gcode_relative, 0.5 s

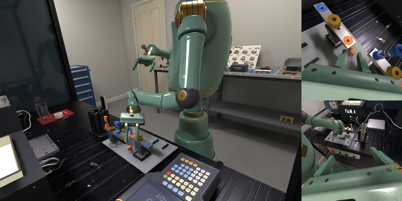R 321 -109 295, 23 82 -53, 97 -19 13, 110. L 313 352 49, 3 65 -76, 100 2 6, 33. Base. Camera 109 954 450, 15 -93 -33, -99 -13 -8

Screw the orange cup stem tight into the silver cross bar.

T2 G91 G1 X3.7 Y15.0 Z-20.2 A0.0 B0.0 C0.5 S32.7
